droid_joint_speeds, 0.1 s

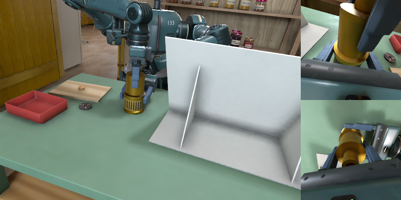R joints 120 25 -116 82 -62 82 144, 515 -129 112, 0 -1 -100, -100 9 0, 62. L joints 97 -1 -118 101 9 -72 -65, 523 -132 52, 90 -36 -25, -38 -93 0, 74. Torso joints 261. Base. Camera 1154 -183 364, -88 15 -45, 13 99 9

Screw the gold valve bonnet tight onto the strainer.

[0.05, -0.03, -0.08, 0.00, 0.07, -0.04, 0.73, 0.53, 0.00, 0.00, 0.00, 0.00, 0.00, 0.00, 0.00, 0.43, 0.000, 0.000, 0.000, 0.00]
